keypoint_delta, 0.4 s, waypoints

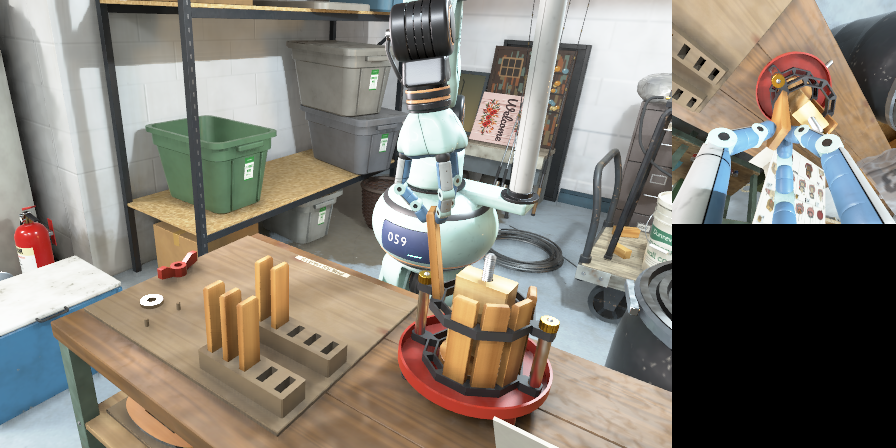R 158 263 669, 18 98 -8, 92 -19 -33, 5, tips 0 -18 146, 5 4 146, -6 4 146. Base. Camera 549, 2 39 92, 100 -4 0

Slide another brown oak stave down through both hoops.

R519529493507499496498500499t500515493i482488487m516489488 B500500500
